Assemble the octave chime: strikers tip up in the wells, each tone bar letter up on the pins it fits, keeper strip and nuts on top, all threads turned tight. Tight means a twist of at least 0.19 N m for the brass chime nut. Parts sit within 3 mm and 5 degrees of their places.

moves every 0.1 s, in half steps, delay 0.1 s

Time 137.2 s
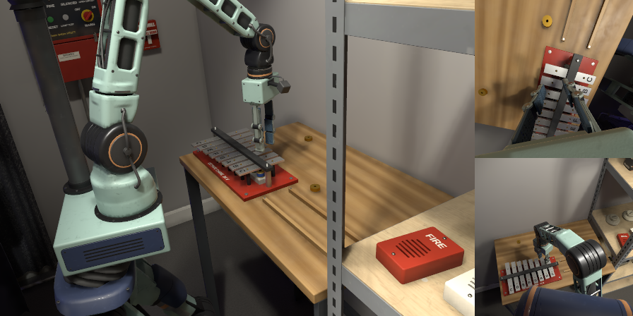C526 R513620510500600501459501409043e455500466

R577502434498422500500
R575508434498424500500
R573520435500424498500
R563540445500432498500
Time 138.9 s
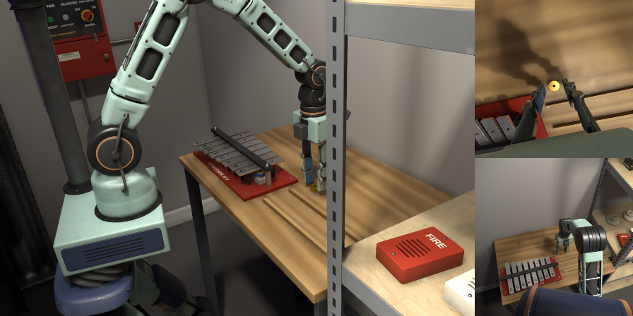C526 R539640487499600500548500412043e479511463

hold
hold
hold
hold
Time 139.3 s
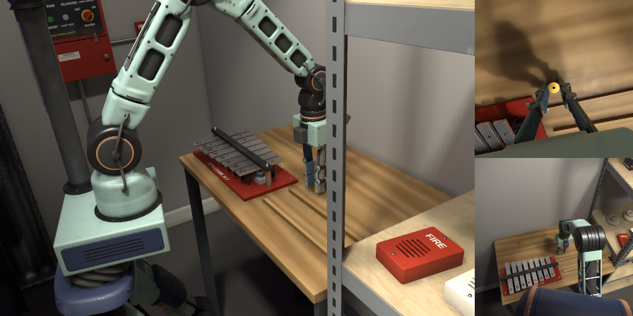C526 R538641487500600500548500412025e479511463

R500496500500498500500
R496480500500490500490
R492464502500480500500
R488462502500458500500
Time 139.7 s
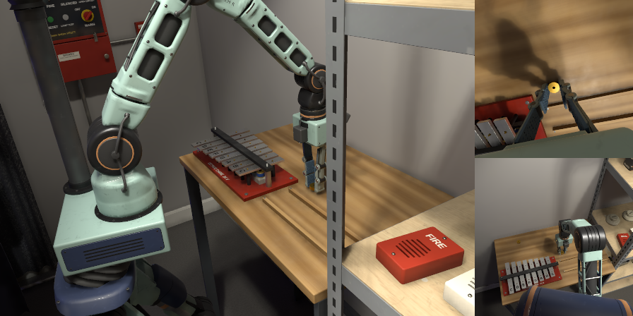C526 R538638488500600500552500415025e476509462

R484470502500436500500
R482478504500426500500
R480480504500426500500
R480482504500426500500
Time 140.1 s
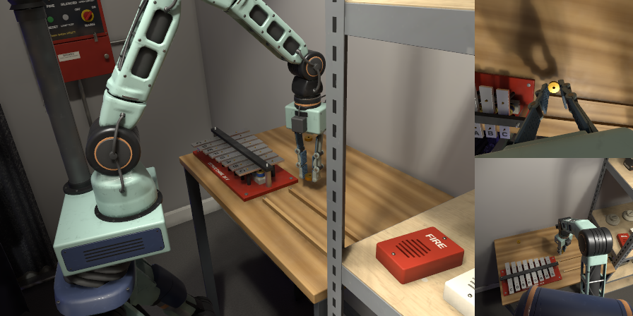C526 R534632488500600500586500448025e472506458

R480482504500426500500
R480482504500426502500
R478484504500424502500
R478484504500424500500
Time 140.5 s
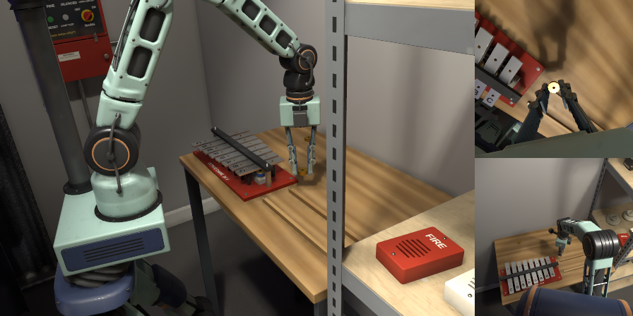C526 R530629489500600500600500495025e470504455

R478484506500424500500
R478484506500424500500
R480486504500424500500
R478486504500424500500
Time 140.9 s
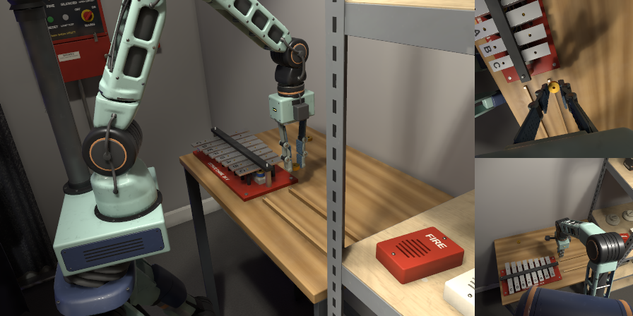C526 R525625490500600500583500556025e465502451

R476486506500424500500
R478484506500424500500
R478486504500426500500
R476486504500424500500
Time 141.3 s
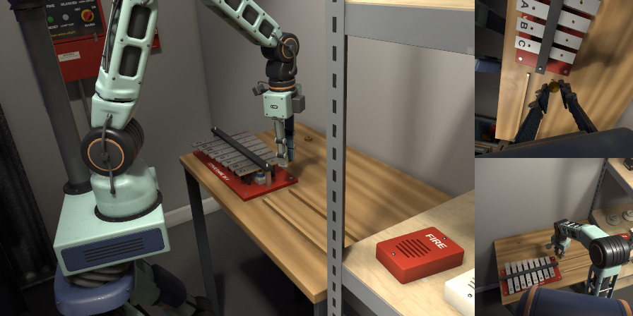C526 R520622491500600500539500592025e461500449

R476486506500424500500
R476488506500424502500
R478488504500426502500
R474486505500428500500
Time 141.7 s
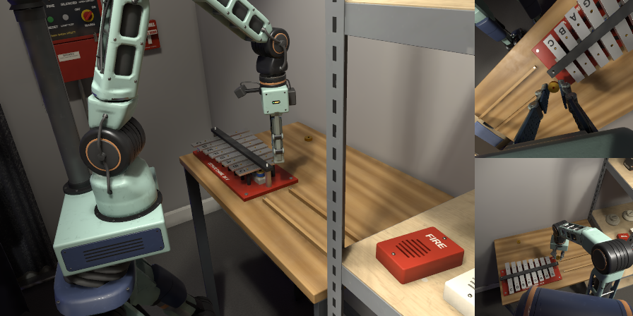C526 R515619492500600501483499599025e456498448

R470488505500432500500
R474502505500454500500e490496490
R482514504500476500500e506502486
R490512502e508502490
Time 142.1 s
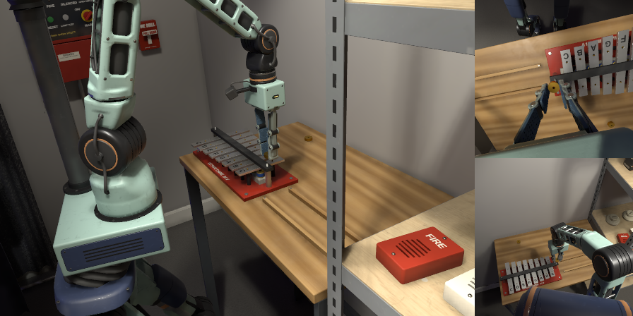C526 R509618493500600500445500584025e454498446

R496504502e504502496
Re502500500
hold
hold
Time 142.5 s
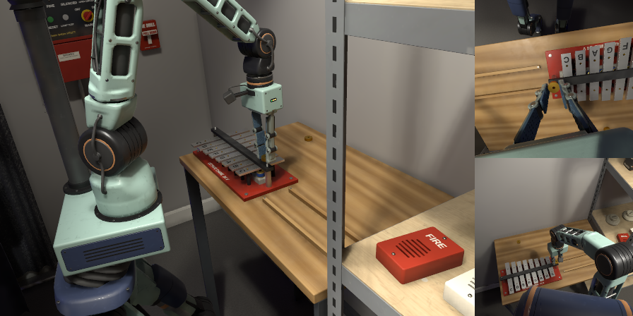C526 R508619493500600501444500583025e454498446

R500504500
R500508500500498500500
R500510500
R500508500
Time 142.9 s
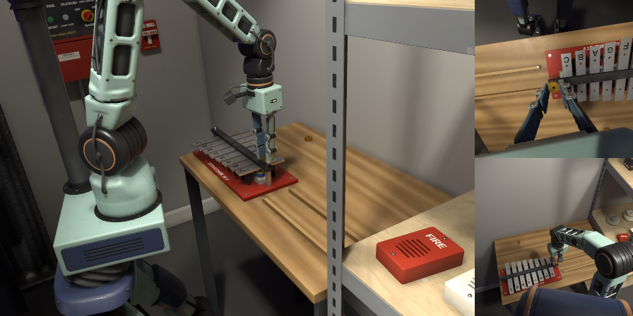C526 R508620493500600501443500582025e455498446

R500510500
R500514500
hold
R500506500
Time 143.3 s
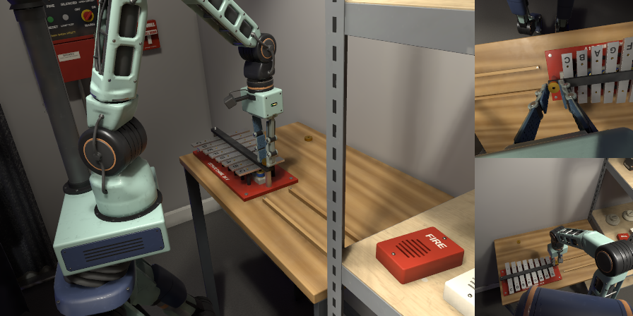C526 R508622493500600501443500582025e457498446

hold
hold
R500506500500516500500
R500506500500536500500
R500506500500566500500
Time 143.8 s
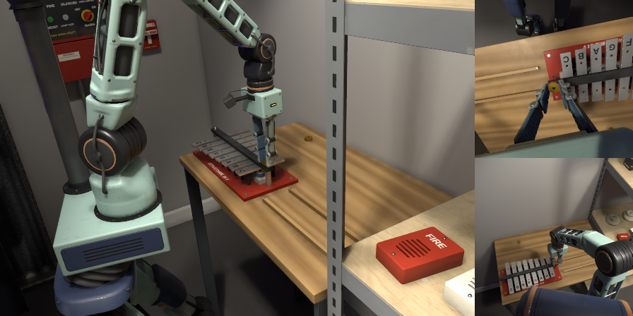C526 R508622493500600501454500589025e456498446

R500506500500594500500
R500506500500606500500
R500506500502608500500
R500506500502610500500
